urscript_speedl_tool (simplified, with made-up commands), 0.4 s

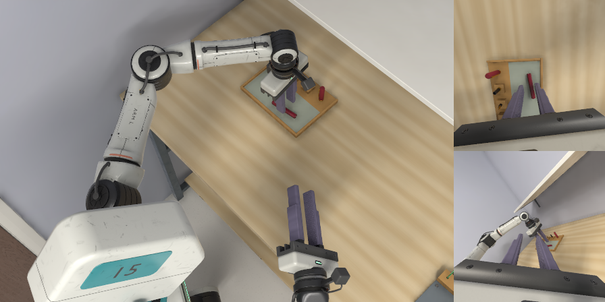R 64 1150 489, -4 0 100, 71 71 3, 36. L 50 1358 843, 3 100 4, -67 5 -74, 30. Camera 1404, -7 89 46, 100 8 0

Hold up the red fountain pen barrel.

right: speedl(in_tool([0.000, 0.000, 0.000, 0.00, 0.00, 0.00]), a=5)
right: rq_move(183)
left: speedl(in_tool([0.014, 0.003, 0.040, 0.00, -0.01, -0.03]), a=5)
left: rq_move(195)
